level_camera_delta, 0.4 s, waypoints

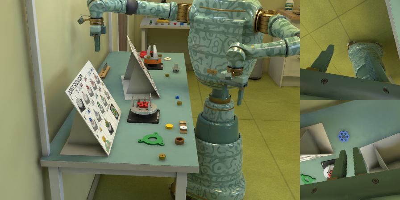R -256 429 1740, 0 100 1, 5 -1 100, 15. L 366 573 1431, 0 100 0, -73 0 69, 66. Base. Camera 1538, 1 37 93, 100 -2 0

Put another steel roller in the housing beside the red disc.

R500500500501501501500 L500500500501501499500 B486491500
